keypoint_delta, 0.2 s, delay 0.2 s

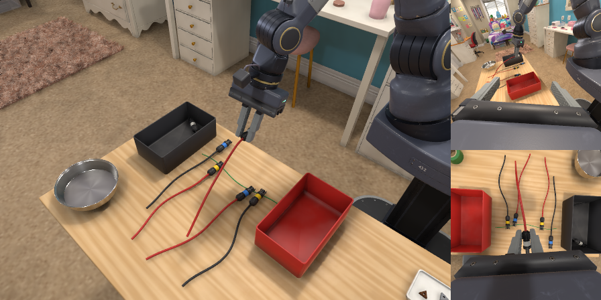R 39 493 521, -26 94 -23, -81 -8 57, 16. L 335 377 204, -53 31 79, 85 26 46, 110. Camera 657, -1 72 69, 100 1 0

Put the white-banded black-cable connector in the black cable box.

R525549475483502526502501525 L500500500500500500501500499
